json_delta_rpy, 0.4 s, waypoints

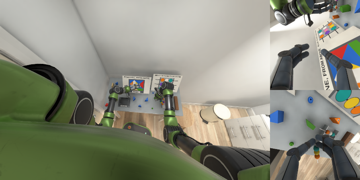R 473 -110 92, 13 -19 -97, 70 -68 22, 0, tips 0 -7 146, 12 9 147, -12 9 147. L 491 118 195, 59 -80 -3, 19 18 -96, 32, tips 0 25 145, 12 -24 147, -12 -23 146. Base. Camera 92 21 957, 41 14 -90, 32 -95 0

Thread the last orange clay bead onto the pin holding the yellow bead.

{"right": {"position": {"x": -19.1, "y": -23.7, "z": -11.8}, "rotation": {"roll": -12.1, "pitch": -11.8, "yaw": 27.7}, "thumb": {"thumb_x": 0.0, "thumb_y": 4.0, "thumb_z": -1.6}, "index": {"index_x": 0.0, "index_y": -3.4, "index_z": -1.3}, "middle": {"middle_x": 0.0, "middle_y": -4.0, "middle_z": -1.3}}, "left": {"position": {"x": 0.2, "y": -0.2, "z": 0.0}, "thumb": {"thumb_x": 0.0, "thumb_y": 0.1, "thumb_z": 0.0}, "index": {"index_x": 0.0, "index_y": -0.1, "index_z": -0.1}, "middle": {"middle_x": 0.0, "middle_y": 0.1, "middle_z": -0.1}}, "base": {"forward": -0.1, "left": 0.4, "turn_left": 0.0}}
